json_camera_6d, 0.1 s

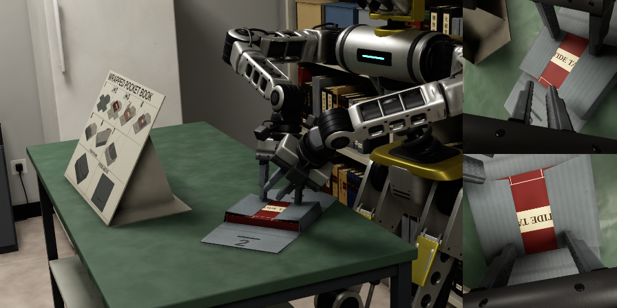R 106 89 1607, -7 100 4, -90 -8 43, 70. L 88 71 1498, -50 56 66, 81 57 13, 19. Base. Camera 572, -5 -96 -28
{"right": {"position": [0.106, 0.089, 1.607], "rotation": [-0.434, 0.006, -0.901, -0.898, -0.080, 0.432], "gripper": 0.070}, "left": {"position": [0.088, 0.071, 1.498], "rotation": [0.303, -0.599, 0.741, 0.814, 0.567, 0.126], "gripper": 0.019}, "base": [0.000, 0.000, 0.000]}

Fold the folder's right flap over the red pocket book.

{"right": {"position": [0.106, 0.092, 1.608], "rotation": [-0.433, 0.008, -0.901, -0.899, -0.079, 0.432], "gripper": 0.070}, "left": {"position": [0.085, 0.076, 1.484], "rotation": [0.140, -0.618, 0.774, 0.864, 0.458, 0.209], "gripper": 0.003}, "base": [0.000, 0.000, 0.000]}
